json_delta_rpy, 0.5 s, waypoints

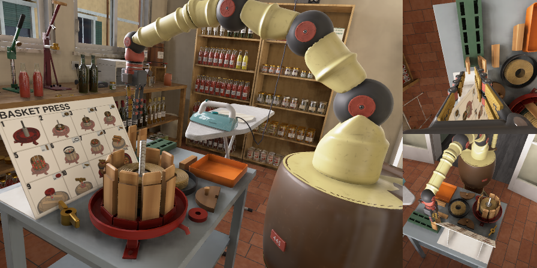R 521 -616 199, 0 0 -100, -64 77 0, 26. Base. Camera 644 466 460, -36 -89 -29, -93 34 11

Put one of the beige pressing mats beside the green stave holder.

{"arm": {"position": {"x": -2.1, "y": 96.9, "z": 27.2}, "rotation": {"roll": 0.0, "pitch": 0.0, "yaw": -40.8}, "grip": 0.57}, "base": {"forward": 0.0, "left": -0.1, "turn_left": 0.0}}
